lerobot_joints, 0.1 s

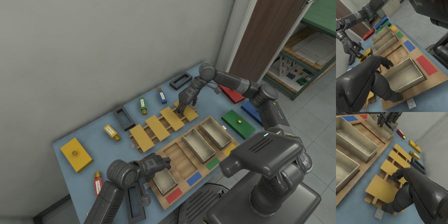R joints 96 41 -66 86 109 -82 -46, 554 -141 850, 0 1 -100, -1 100 1, 75, tips 15 2 124, 24 91 125, 6 92 126, -10 40 66, -21 39 59. L joints 103 69 -71 128 120 -72 -29, 364 174 871, -3 0 -100, -1 100 0, 83, tips 15 2 124, 24 -96 126, 6 -96 125, -10 -40 66, -21 -39 60. Torso joints 126. Base. Camera 206 227 1586, 45 -31 -84, -58 -81 -1
{"right_j1.pos": 96.3, "right_j2.pos": 41.5, "right_j3.pos": -66.0, "right_j4.pos": 86.0, "right_j5.pos": 109.4, "right_j6.pos": -81.6, "right_j7.pos": -46.3, "right_grip.pos": 78, "right_thumb_x.pos": 14.7, "right_thumb_y.pos": 1.9, "right_thumb_z.pos": 124.4, "right_index_x.pos": 23.7, "right_index_y.pos": 91.5, "right_index_z.pos": 125.4, "right_middle_x.pos": 6.3, "right_middle_y.pos": 92.1, "right_middle_z.pos": 125.6, "right_ring_x.pos": -10.2, "right_ring_y.pos": 40.2, "right_ring_z.pos": 65.8, "right_little_x.pos": -21.3, "right_little_y.pos": 38.9, "right_little_z.pos": 59.5, "left_j1.pos": 102.7, "left_j2.pos": 69.1, "left_j3.pos": -70.5, "left_j4.pos": 128.1, "left_j5.pos": 119.5, "left_j6.pos": -72.2, "left_j7.pos": -29.4, "left_grip.pos": 86, "left_thumb_x.pos": 15.2, "left_thumb_y.pos": 2.3, "left_thumb_z.pos": 124.2, "left_index_x.pos": 24.2, "left_index_y.pos": -95.5, "left_index_z.pos": 125.6, "left_middle_x.pos": 6.5, "left_middle_y.pos": -95.8, "left_middle_z.pos": 125.3, "left_ring_x.pos": -9.6, "left_ring_y.pos": -40.4, "left_ring_z.pos": 65.6, "left_little_x.pos": -21.2, "left_little_y.pos": -39.1, "left_little_z.pos": 59.5, "t1.pos": 125.7, "forward.pos": 0.0, "left.pos": 0.0, "turn_left.pos": 0.0}

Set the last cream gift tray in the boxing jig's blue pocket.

{"right_j1.pos": 96.3, "right_j2.pos": 41.5, "right_j3.pos": -66.0, "right_j4.pos": 86.1, "right_j5.pos": 109.4, "right_j6.pos": -81.6, "right_j7.pos": -46.2, "right_grip.pos": 78, "right_thumb_x.pos": 14.7, "right_thumb_y.pos": 2.1, "right_thumb_z.pos": 124.4, "right_index_x.pos": 23.8, "right_index_y.pos": 91.7, "right_index_z.pos": 125.5, "right_middle_x.pos": 6.3, "right_middle_y.pos": 91.9, "right_middle_z.pos": 125.6, "right_ring_x.pos": -10.3, "right_ring_y.pos": 40.3, "right_ring_z.pos": 65.7, "right_little_x.pos": -21.0, "right_little_y.pos": 38.9, "right_little_z.pos": 59.6, "left_j1.pos": 104.4, "left_j2.pos": 72.5, "left_j3.pos": -67.3, "left_j4.pos": 125.6, "left_j5.pos": 125.2, "left_j6.pos": -77.8, "left_j7.pos": -33.6, "left_grip.pos": 87, "left_thumb_x.pos": 15.3, "left_thumb_y.pos": 2.8, "left_thumb_z.pos": 124.1, "left_index_x.pos": 24.1, "left_index_y.pos": -95.7, "left_index_z.pos": 125.5, "left_middle_x.pos": 6.4, "left_middle_y.pos": -96.2, "left_middle_z.pos": 125.3, "left_ring_x.pos": -9.6, "left_ring_y.pos": -40.3, "left_ring_z.pos": 64.7, "left_little_x.pos": -20.7, "left_little_y.pos": -39.3, "left_little_z.pos": 59.7, "t1.pos": 125.7, "forward.pos": 0.0, "left.pos": 0.0, "turn_left.pos": 0.0}
